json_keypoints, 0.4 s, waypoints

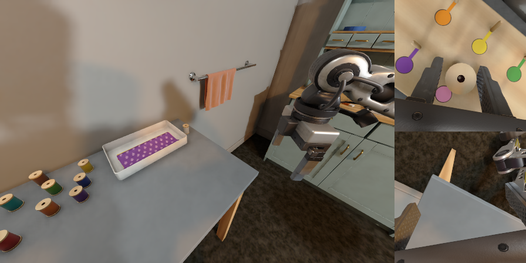R 330 -275 162, 0 0 -100, -97 23 0, 108. L 218 676 49, 22 45 -87, 90 -44 0, 43. Base. Camera 126 -12 422, 79 -11 -60, -14 -99 0
{"right": {"points": [330.6, -274.8, 282.2, 392.5, -289.2, 162.0, 267.9, -260.4, 162.4]}, "left": {"points": [191.5, 621.8, 152.8, 246.1, 662.0, 48.9, 189.4, 689.8, 49.0]}, "base": [0.0, 0.0, 0.000]}

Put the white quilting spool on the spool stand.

{"left": {"points": [191.5, 621.4, 172.8, 246.1, 661.6, 68.9, 189.5, 689.4, 69.0]}}
